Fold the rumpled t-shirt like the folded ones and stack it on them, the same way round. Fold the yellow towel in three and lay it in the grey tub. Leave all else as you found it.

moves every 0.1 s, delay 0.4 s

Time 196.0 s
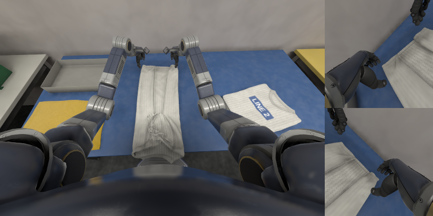C562 R520624400498600509477491597060t515510625i521584626m504584625r487585621l472587609e553601301 L465624399501600508480509402060t515490624i521416625m504416625r487415622l473413609e436601299 E500562

R501507502499500500500t500502500i500499500m500499500r500499500l500499500 L503506503499502500500t500497500i500502500m500501500r500502500l500501500
R502514504498500500500t501511499i500494500m500497500r500497500l500498500 L505513506499503500500t501491500i500505500m500502500r500503500l500502500
R503516505t501505500i500497500m500498500l500498500 L506516507499504500500t501494500i500503500
R503516505499500500500t501519497i500490499m500493499r500497500l500497500 L506517507499504500500t501485498i500508499m500505499r500503500l500502500
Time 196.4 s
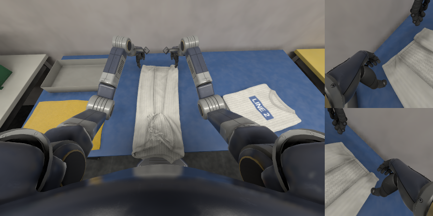C562 R520624400498600509477491597060t515510625i521584626m504584625r487585621l472587609e553601301 L465624399502600509480509402060t515490624i521416625m504416625r487415622l473413609e436601299 E500562

R502516505498500499500t500497500i500501500m500498500l500498500 L505516506499504501500t500503500i500501500m500502500
R502515505t499496500i499500500m500500501r500498500l500498500 L505515506499504501500t499504500m500502500r500502500l500502500
R502515505499500500500i500503500m500501500 L506515506499504500500
R502516504498500500500 L505515506499503500500m500501500
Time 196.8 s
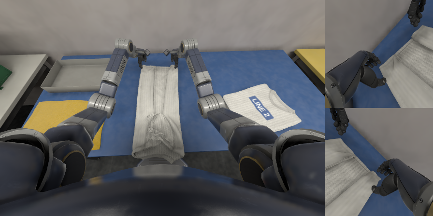C562 R521631402498600506477494597047t516519624i521579625m504581625r487582621l473584609e552600302 L467631402502600506475506403048t516482624i521420625m504418625r487418622l473416609e438599301 E500562

R501512502m500499500 L503512503499502500500t500501500
R500507500499500500500 L501508500499501500500
R500506499 L500506499499500501500
R500506499499500499500 L500506499499500501500
